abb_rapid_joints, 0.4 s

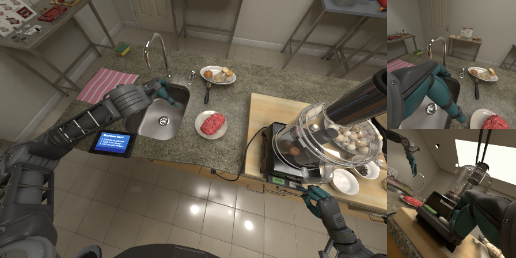R joints -32 118 -57 125 79 87 -11, 289 -406 1036, 69 34 -64, 58 28 77, 0, tips 21 44 80, 17 48 124, 6 44 74, -10 40 67. L joints 49 54 -49 125 35 -74 103, 563 162 1161, 31 -53 -79, -86 -51 0, 96, tips 15 12 123, 21 -104 125, 4 -106 126, -13 -107 122. Torso joints 457. Base. Camera 219 10 1598, 41 7 -91, 17 -99 0
T_ROB_R: MoveAbsJ [-32.3,118.2,-56.8,124.5,79.2,87.3,-10.9], vmax, fine, tool0;
T_ROB_R: g_MoveTo 0.0;
T_ROB_R: Set_thumb [20.7,44.4,80.3];
T_ROB_R: Set_index [17.2,47.8,124.3];
T_ROB_R: Set_middle [6.3,43.7,74.3];
T_ROB_R: Set_ring [-9.9,40.4,66.5];
T_ROB_L: MoveAbsJ [49.1,54.4,-48.8,124.9,35.4,-73.9,102.6], vmax, fine, tool0;
T_ROB_L: g_MoveTo 96.0;
T_ROB_L: Set_thumb [15.5,11.9,123.1];
T_ROB_L: Set_index [20.9,-104.4,124.7];
T_ROB_L: Set_middle [4.0,-106.2,125.6];
T_ROB_L: Set_ring [-12.6,-106.8,121.7];
Set_torso [456.7];
Set_base [0.0,0.0,0.0];

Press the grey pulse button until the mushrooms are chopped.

T_ROB_R: MoveAbsJ [-32.3,117.2,-56.5,123.9,78.9,86.8,-11.1], vmax, fine, tool0;
T_ROB_R: Set_thumb [20.7,44.3,80.2];
T_ROB_R: Set_index [17.2,46.8,124.3];
T_ROB_R: Set_middle [6.3,43.1,74.4];
T_ROB_R: Set_ring [-9.9,40.4,66.4];
T_ROB_L: Set_thumb [15.4,12.0,123.4];
T_ROB_L: Set_index [20.9,-106.2,124.7];
T_ROB_L: Set_middle [4.0,-106.0,125.6];
T_ROB_L: Set_ring [-12.8,-106.5,121.5];
Set_base [0.1,0.0,0.0];
